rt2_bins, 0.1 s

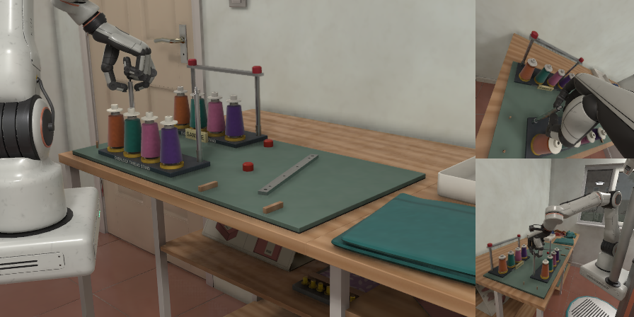R 270 547 167, -1 -2 -100, 100 9 -1, 4, tips 24 48 154, 26 85 156, 9 62 96, -14 59 84, -32 58 75. Base. Camera 281 -1173 466, 15 95 -28, 99 -16 -3

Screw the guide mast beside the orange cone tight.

0 128 128 128 129 128 160 247 128 128 128 128 128 128 128 129 130 128 128 128 129 127 132 128 128 128
